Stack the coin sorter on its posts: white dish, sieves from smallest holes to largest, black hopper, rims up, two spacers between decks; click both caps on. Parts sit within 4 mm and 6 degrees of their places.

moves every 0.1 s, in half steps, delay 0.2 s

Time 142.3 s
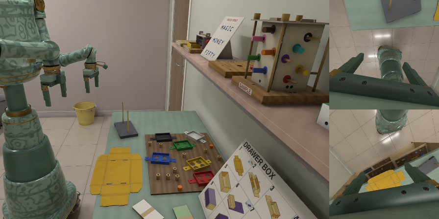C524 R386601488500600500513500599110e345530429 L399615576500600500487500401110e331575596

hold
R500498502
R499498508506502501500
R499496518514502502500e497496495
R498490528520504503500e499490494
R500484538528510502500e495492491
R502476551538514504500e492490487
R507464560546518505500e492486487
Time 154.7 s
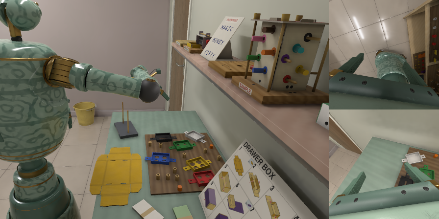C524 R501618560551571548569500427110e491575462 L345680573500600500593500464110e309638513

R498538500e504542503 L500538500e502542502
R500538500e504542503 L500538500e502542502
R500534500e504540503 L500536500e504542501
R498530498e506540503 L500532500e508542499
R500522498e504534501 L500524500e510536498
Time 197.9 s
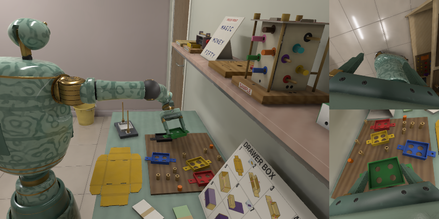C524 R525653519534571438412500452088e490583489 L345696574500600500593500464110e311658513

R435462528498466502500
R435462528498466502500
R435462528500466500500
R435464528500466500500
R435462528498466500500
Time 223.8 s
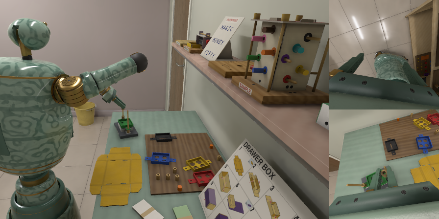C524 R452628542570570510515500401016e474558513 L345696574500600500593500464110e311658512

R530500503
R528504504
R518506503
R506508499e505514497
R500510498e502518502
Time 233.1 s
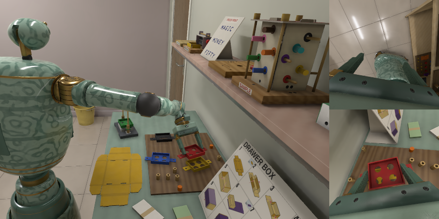C524 R541648473539570440416501446088e491583445 L345696574500600500593500464110e311658512

R444468584500470500500
R444468584500470500500
R446466585500468502500e509486544
R446466585500468502500
R444466584500470500500
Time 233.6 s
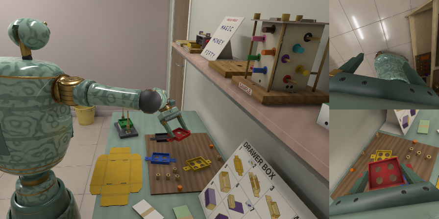C524 R526639497554570454435501424088e493582450 L345696574500600500593500464110e311658512

R443468582500470500500
R443468582500470500500
R439470580500468502500
R433474577500468502500
R426476569500468500500
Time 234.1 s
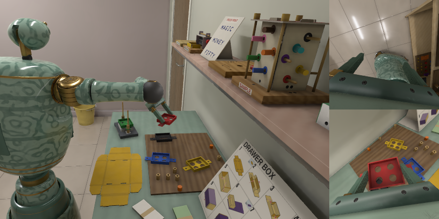C524 R511630520565570472460500408088e494577465 L345696574500600500593500464110e311658512

R421478565500468500500
R416484560500468500500
R412488555500466500500
R407490548500468500500
R404492544500468502500
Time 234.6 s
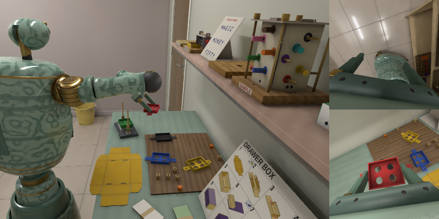C524 R489625538571570493490500400088e492572482 L345696574500600500593500464110e311658512

R403496537500468502500
R402500533502470502500
R402500533502470500500e457472570
R404502532500470500500e453478570
R415506527500474502500e458496558
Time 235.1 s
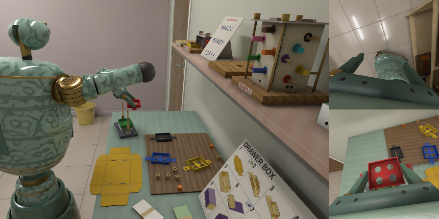C524 R462624549570570515521500402088e484566501 L345696574500600500593500464110e311658512

R434514522500480502500e469508546
R457518514500486502500e477512531
R477518504e487518518
R492512501500498500500e497512508
R498506500
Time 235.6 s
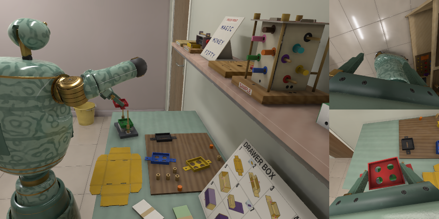C524 R445626555566571527539500408088e473564516 L345696574500600500593500464110e311658512

hold
hold
R511500506
R524502512
R532502513
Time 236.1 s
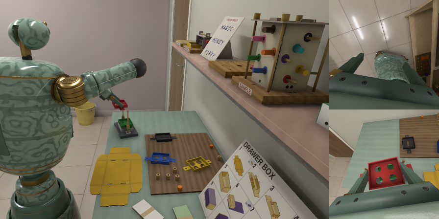C524 R444628555565571528540500408088e473566517 L345696574500600500593500464110e311658512

R531502511
R519506507
R508508503
R500510500502498498500
R498512500
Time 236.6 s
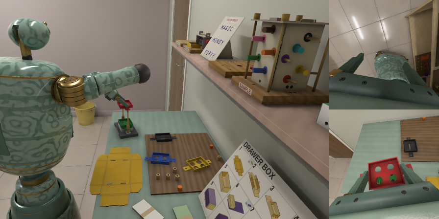C524 R451629558565571528539500408088e478571513 L345696574500600500593500464110e311658512

R500508500
R500502500
hold
hold
R500514500
R500532500
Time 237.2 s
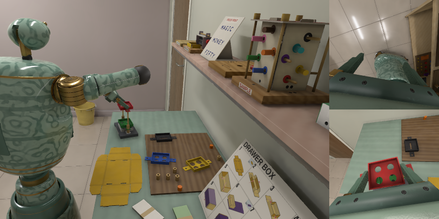C524 R451632559565570529540500408088e478573513 L345696574500600500593500464110e311658512

R500552500
R498566500e497558504
R498570498
R500564498500500500496
R500548500500500500509
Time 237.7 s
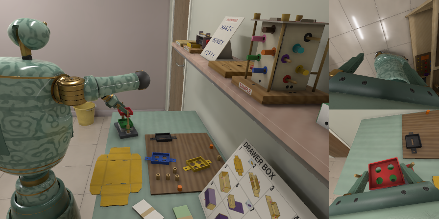C524 R451642559565570529540500408089e477582514 L345696574500600500593500464110e311658512

R498530498500500500510
R500514500500500502508
hold
R498500498
hold
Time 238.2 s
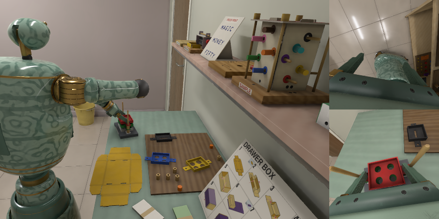C524 R451654559565570528540500408098e476590514 L345696574500600500593500464110e311658512

hold
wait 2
R491488494
R481472491
R472458485
R471452479500504500500
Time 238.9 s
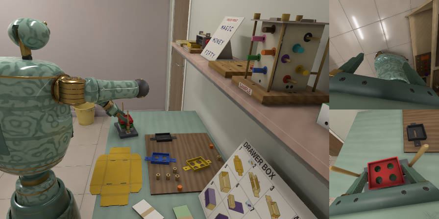C524 R450654558565570528540500408096e476590514 L345696574500600500593500464110e311658512

R486452475500510500500
R509456469500516500494
R533458461500524500500
R550456451500530500492
R567456448498532500500e535456445
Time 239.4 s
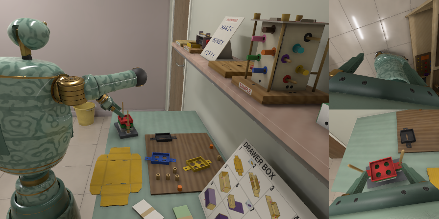C524 R446641552567570524534500406090e474576518 L345696574500600500593500464110e311658512

R579458448498530500492e548472425
R588472457500522500500
R590488470500510500494
R585506487500494498500
R581524501500482498494
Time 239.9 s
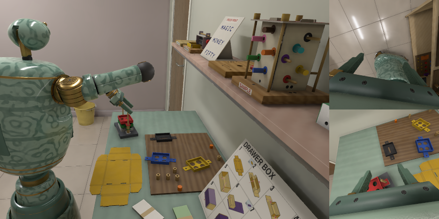C524 R465631539570571507509500400074e485567501 L345696574500600500593500463110e311658512

R586538507500476498500
R592544504500474498495
R597538491500478498500
R598532479502484498497
R598526467
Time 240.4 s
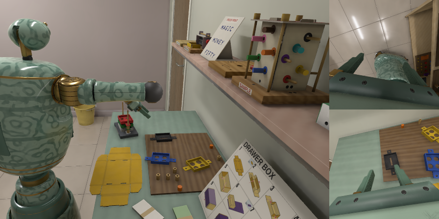C524 R488638539568571517524500403057e494582474 L345696574500600500593500464110e311658512

R598522457
R595518450500502498500
R594516446500506498496
R592514444500508500500
R592512444500510500500
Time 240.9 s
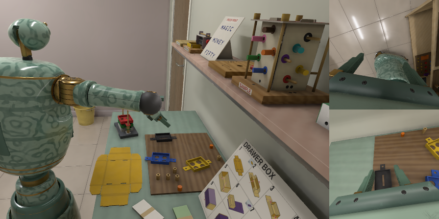C524 R515646529568571521529500404054e493584450 L345696574500600500593500464110e311658512

R590512443500510500500
R590512441500510500496
R590512441500510498500
R590512443500510498500
R590512443500510500500
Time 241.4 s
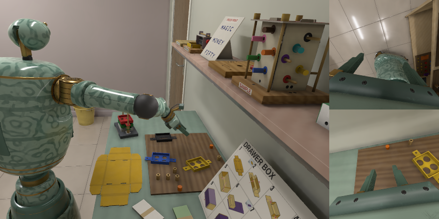C524 R540650514569571515521500402046e490583440 L345696574500600500593500464110e311658512

R590512443500510500496
R588512443500508500500
R586512445500508500500
R574518451500508500500
R560524463500508498500
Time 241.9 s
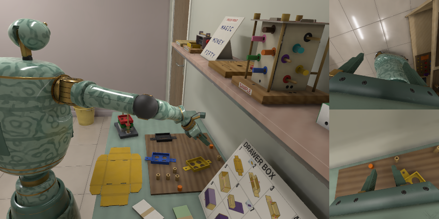C524 R565654498570571508512500401042e490583439 L345696574500600500593500464110e311658512

R538524476
R518522489500502500497e507502521
R505516497500500500497
R502506500
hold
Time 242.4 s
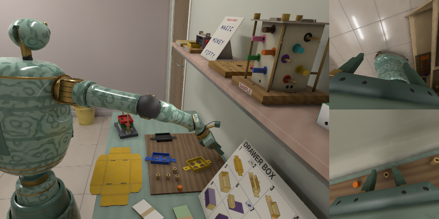C524 R580660489571571505507500400041e492585446 L345696574500600500593500464110e311658512

hold
hold
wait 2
R498510500500502500492
R498520500500502500488
R500528500
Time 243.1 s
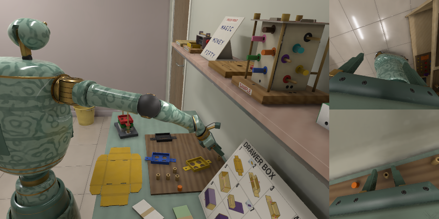C524 R580661489571570505507500400039e492585447 L345696574500600500593500464110e311658512

R500530500
R498526500
R498518500
R498508498
R498502500
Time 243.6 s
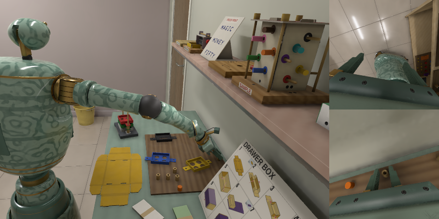C524 R580668489571571504506500400027e493588451 L345696574500600500593500464110e311658512

hold
R500498500500500500473
hold
hold
hold
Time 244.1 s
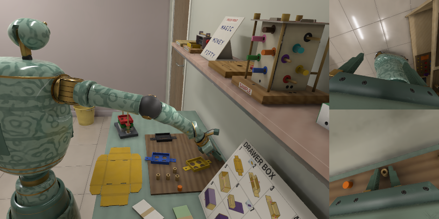C524 R580669489571570504506500400025e493588452 L345696574500600500593500464110e311658512

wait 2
R500492500
R498482500
R496464501
R493450503500498500500
R480452511500496500500
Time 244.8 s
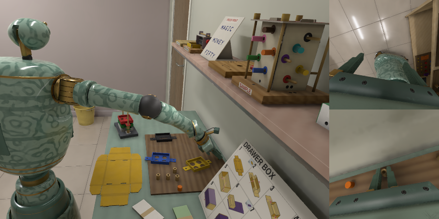C524 R580667489571571504506500400015e492588451 L345696574500600500593500464110e311658512

R464460521500494500500
R444468532500490500500
R427474541502488500500
R418478548502486500500
R413480551500484502500
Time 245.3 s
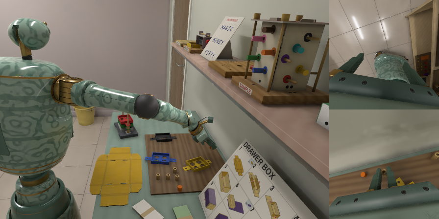C524 R569655495570570509512500401015e490583441 L345696574500600500593500464110e311658512

R411480553500484502500
R411478551500484500500
R411478553500482500500
R411480553500484502500e500504502
R411480553500484502500e503506509
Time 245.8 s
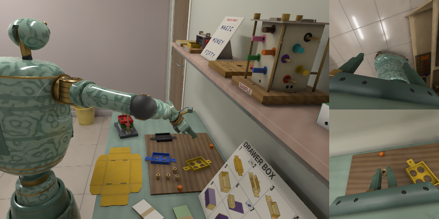C524 R545649509568570519527500404015e488581435 L345696574500600500593500464110e311658512

R411480553500484500500e504502513
R409480551500484500500e507500521
R409480553500484500500e509502530
R411480553500484502500
R411480553500484502500
